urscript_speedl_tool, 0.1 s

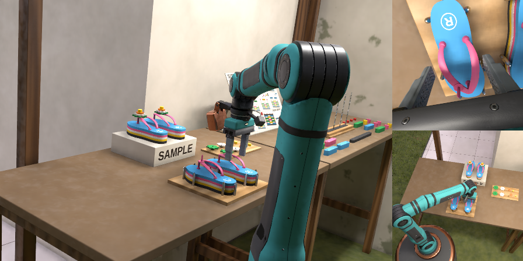R 175 433 1455, 0 100 1, -62 1 -78, 71. Camera 526, 3 25 97, 99 -11 0

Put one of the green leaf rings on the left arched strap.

speedl(in_tool([-0.136, -0.152, -0.076, 0.00, 0.01, 0.56]), a=5)
rq_move(90)
